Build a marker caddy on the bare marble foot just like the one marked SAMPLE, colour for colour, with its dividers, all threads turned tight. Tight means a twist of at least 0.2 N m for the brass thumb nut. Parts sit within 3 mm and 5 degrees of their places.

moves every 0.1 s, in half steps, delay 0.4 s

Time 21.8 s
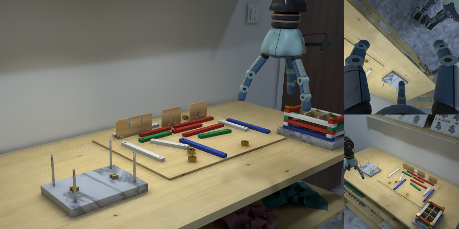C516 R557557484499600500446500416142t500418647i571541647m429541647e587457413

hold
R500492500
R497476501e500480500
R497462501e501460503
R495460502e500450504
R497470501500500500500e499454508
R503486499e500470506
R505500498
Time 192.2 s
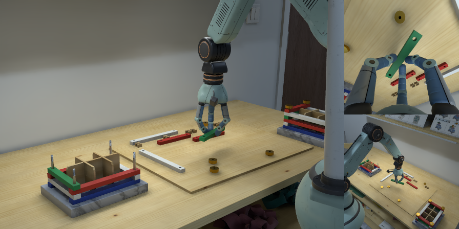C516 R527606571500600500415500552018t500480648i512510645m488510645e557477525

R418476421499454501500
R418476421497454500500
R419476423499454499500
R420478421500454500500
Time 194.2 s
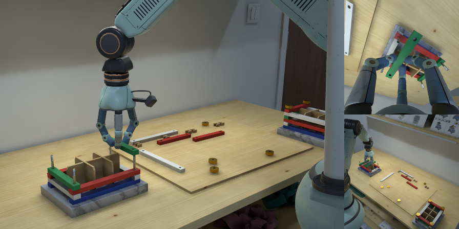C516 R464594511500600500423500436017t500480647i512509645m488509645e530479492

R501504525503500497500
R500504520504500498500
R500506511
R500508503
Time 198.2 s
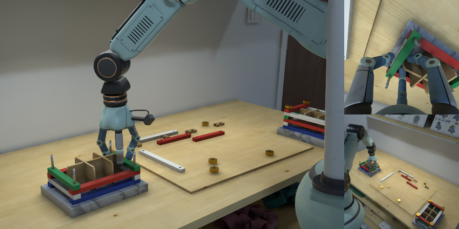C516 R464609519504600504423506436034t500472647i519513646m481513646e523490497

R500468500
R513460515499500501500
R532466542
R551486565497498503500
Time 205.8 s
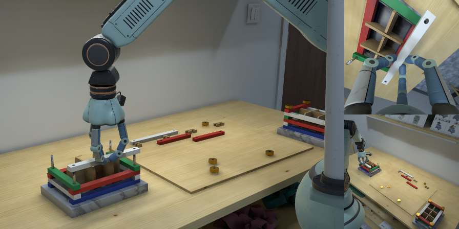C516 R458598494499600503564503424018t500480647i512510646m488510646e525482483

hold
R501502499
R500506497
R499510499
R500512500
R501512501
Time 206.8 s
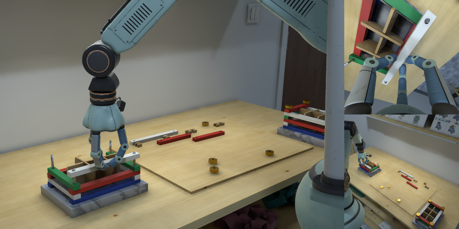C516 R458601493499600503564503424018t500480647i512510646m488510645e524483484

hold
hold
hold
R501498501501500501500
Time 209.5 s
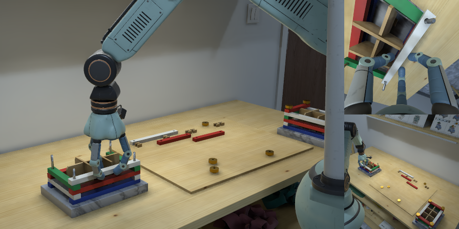C516 R458606494499600504564504424037t500473647i523513647m478513646e523485484

R500496500
R500476500
R500454506500504500500
R506442528499522501500
R513442556499544501500
R519458587497568500500
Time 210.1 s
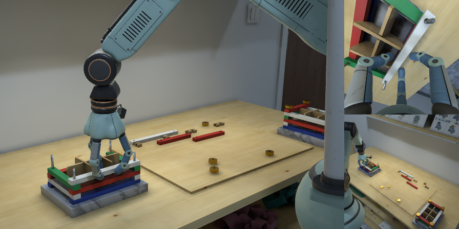C516 R458605494499600504564504424040t500472646i524514647m476514647e523485484

R522480604497582500500
R524496614499590501500
R524506620500596503500
R525512618499594501500
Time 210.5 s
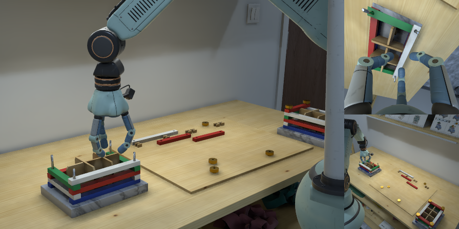C516 R460593502498600503544504410040t500472646i524515647m476514647e528479486

R525514618499594501500
R525518618499596501500
R525518618501596501500
R524516617501592501500
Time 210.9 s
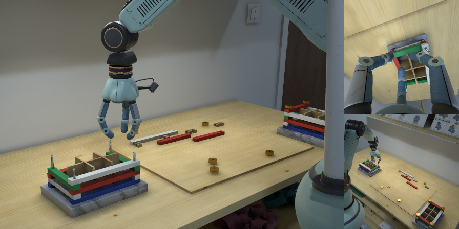C516 R466592527499600502477502403040t500472646i524515647m476514647e532480498

R525516618500594500500
R525516618500596500500
R524518614500592500500
R525520613501590501500
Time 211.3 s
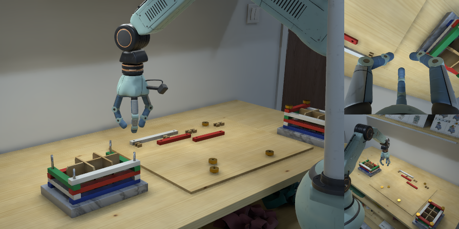C516 R472596557499600501413500450040t500472646i524515647m476514647e533489514

R523524606501586501500
R521530600500580500500
R519536590500572500500
R516546576501560501500
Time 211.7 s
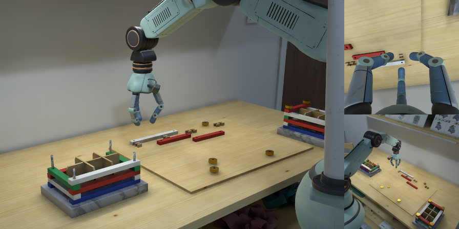C516 R477599579500600500401500510040t500472646i524515647m476514647e534499524

R511552558503548503500
R506552534504530504500
R502542516506512503500
R500522506
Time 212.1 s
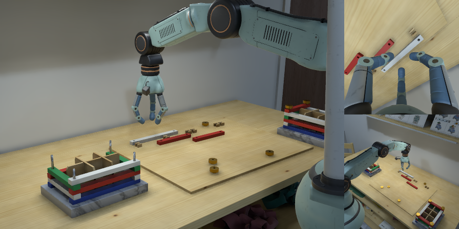C516 R481606600500600499423500564040t500472646i524515647m476514647e536520536

R499508501
hold
hold
hold
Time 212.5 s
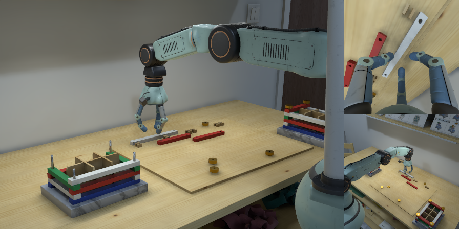C516 R483617607498600502436498577040t500472646i524515647m476514647e538537540

R501504499500502500500
R503508497
R503510497497502500500
R500510497
R501512499
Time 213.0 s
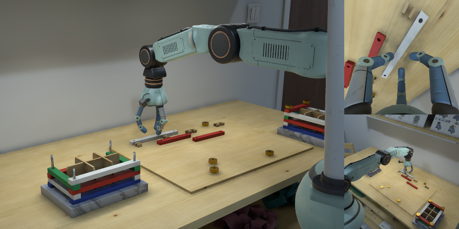C516 R483617607498600502437497577040t500472646i524515647m476514647e538536540

R500510500
R500510500
R500510500
R500512500503500500500
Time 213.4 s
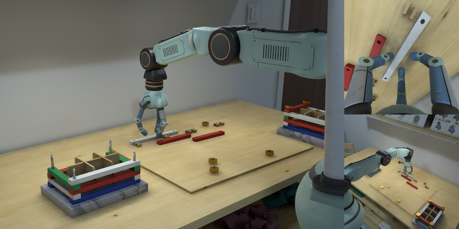C516 R483619606498600501437498578040t500472646i524515647m476514647e538538540

R500510500
R500500500500500500500
hold
hold
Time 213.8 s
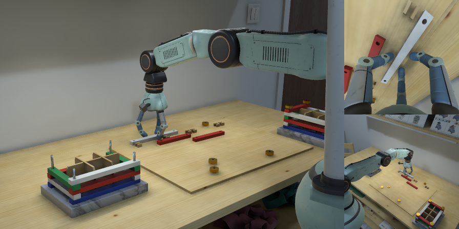C516 R483621606498600502437498578040t500472646i524514647m476514647e538539540

hold
hold
hold
Rt500504500i496497500m504498500
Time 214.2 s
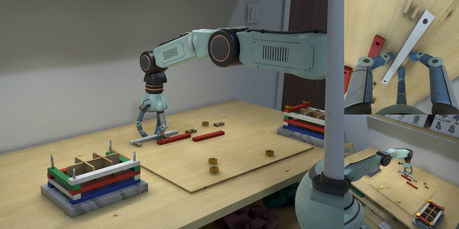C516 R483621606498600502437498578040t500472646i524515647m476514647e538539540

Rt500511500i490494500m511494500
Rt500512500i490494500
Rt500501500i498498499m503499499
Rt500503498i496497497m504497497
hold
R499498499t500506498i495496498m505496498
R496482490
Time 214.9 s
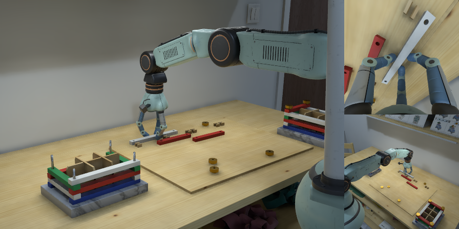C516 R483621606498600502437498578025t500479647i518511647m483510647e538539540

R488464480
R474452455
R462450430
R451452412
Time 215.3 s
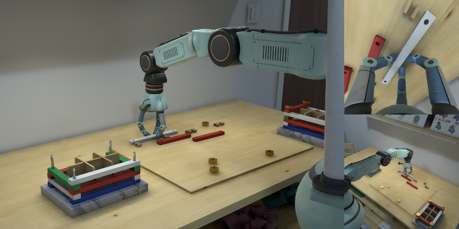C516 R483621606498600502437498578022t500479646i515510645m485510645e538538540

R448460406499498499500
R447464405
R446466401
R446468401
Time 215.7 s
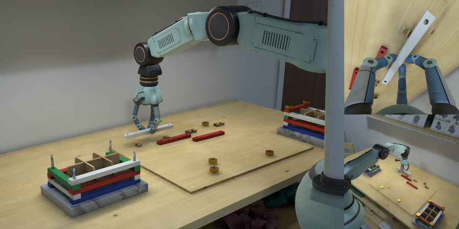C516 R478612597498600502438497578019t500479647i513509645m487509645e535522535

R447470402
R447470402
R446470404
R447472402499498499500
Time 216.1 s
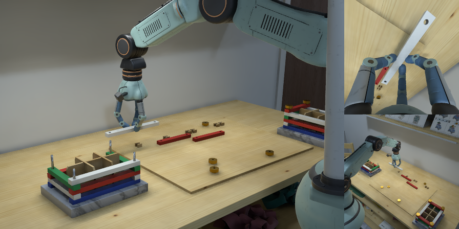C516 R466604575499600502437498577019t500479647i513509645m487509645e529508524

R446472404
R448474406
R451480412497500500500
R456488419
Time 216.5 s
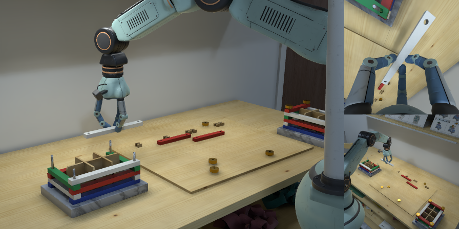C516 R454597554499600502437498578019t500479647i513509645m487509645e524502513

R457494423
R469506445i499496499m501496499
R482520466
R491518486
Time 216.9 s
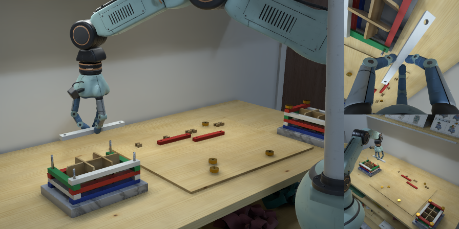C516 R443592533499600501436499577019t500479647i513509645m487509645e519501502

Ri498498499m502497499
R500500500
hold
R503500500
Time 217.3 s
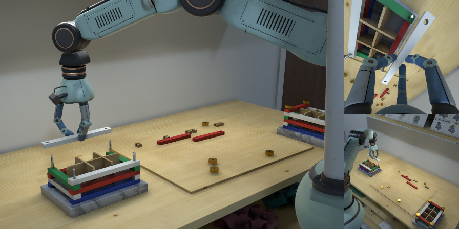C516 R436593520500600500436499577019t500479647i513509645m487509645e515504496

R508502497497498497500
R517506491496498496500
R518508490
R515506493496500499500
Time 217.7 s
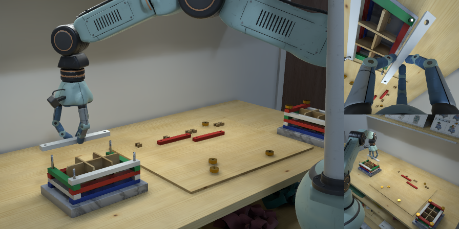C516 R436594520499600500436499577019t500479647i513510645m487509645e515505496

R510506496
R504506498
R499510499i499496499
R499514499
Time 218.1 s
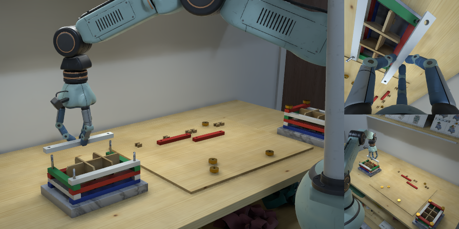C516 R439595518501600498436502576019t500479647i513510645m487509645e516503496

R500514500
R500514500
hold
R500502500
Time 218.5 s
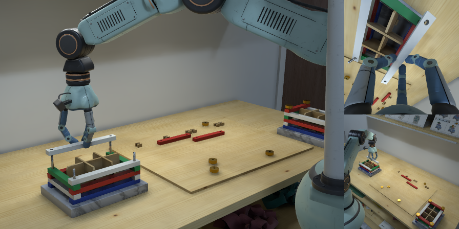C516 R440597518502600497436504576019t500479647i513510645m487509645e516503496

hold
Ri498498499
hold
R500502500501500499500
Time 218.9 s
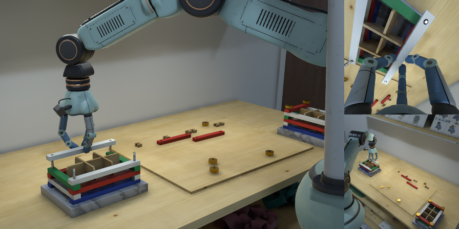C516 R440599518502600497436504576019t500479647i513509645m488509645e515504496

hold
R500506500
R500510500
R500512500
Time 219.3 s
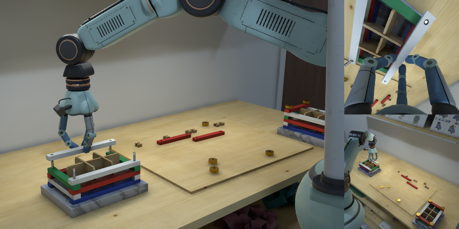C516 R440599518502600497436504576019t500479647i513510645m487509645e515505496

R500510500
R500510500
R500512500
R500512500
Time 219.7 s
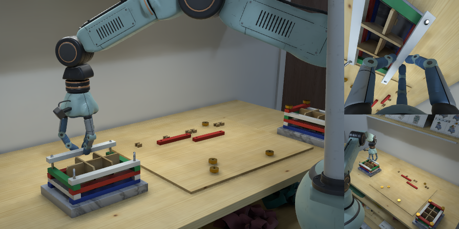C516 R440601518502600497436504576019t500479647i513510645m487509645e515505496

R500510500
R500510500
R500510500
R500506500
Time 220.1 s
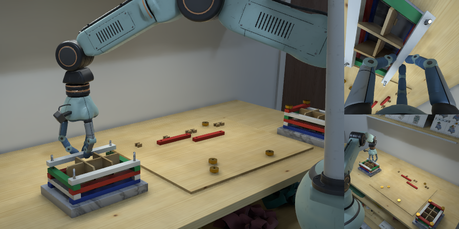C516 R440603518502600497436504576019t500479647i513510645m487509645e514507496

hold
hold
Rt500503499i499498499m501498499
Rt500501500i500499500m500499500
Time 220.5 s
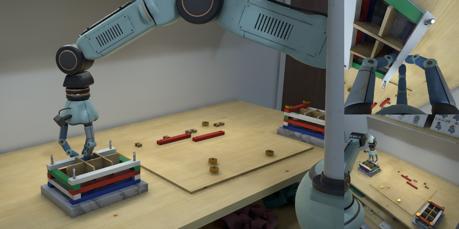C516 R440606518502600497436504576019t500479647i513510645m487509645e514508496

Rt500498500i502501500m498501500
Rt500496500i504502500m496502500
Rt500493499i508504500m491505500
Rt500493500i509504501m490504501
Rt500497500
hold
Ri502500501
Ri502500501
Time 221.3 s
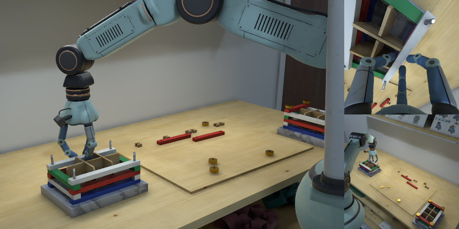C516 R440606518502600497436504576033t500472646i519513645m481513645e514508496

R500488500
R501466501
R509448514
R526440539
R547446564500502500500
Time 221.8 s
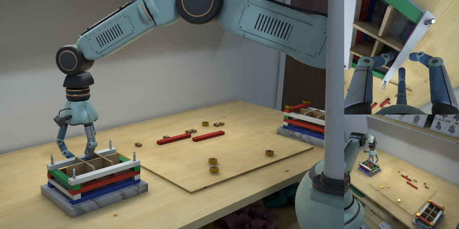C516 R440606518502600497436504576039t500472647i524514646m477514646e514508496

R561468584
R567490595
R566504596503500500500
R569510596
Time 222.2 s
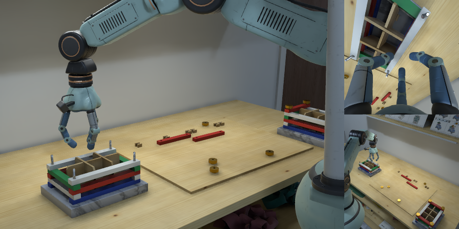C516 R442596522502600497436503576040t500472647i524514647m477514646e517501498

R567514595
R569516596
R569518596500502500500
R570518595
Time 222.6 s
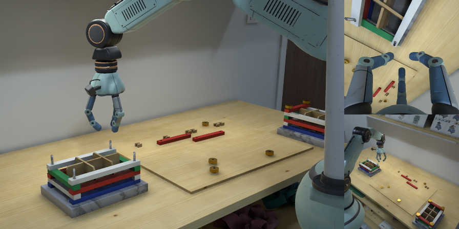C516 R457592541501600498436502577040t500472647i524514647m477514646e526494507

R570518595503500500500
R566518593503500500500
R564522589
R560526582
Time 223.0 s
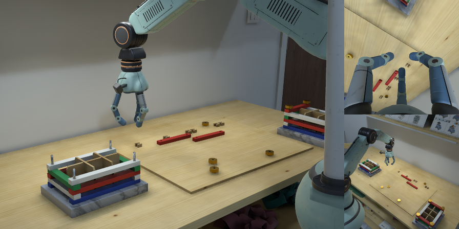C516 R471595562501600498437502577040t500472647i524514647m477514646e533494518

R554530577501502501500
R548540568
R539550554503500500500
R529552539
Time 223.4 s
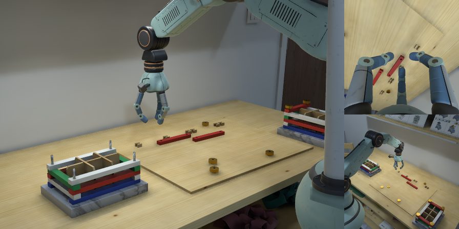C516 R486600583501600499437502577040t500472647i524514647m477514646e539498528

R516548521
R504534507
R501518501
R500504500
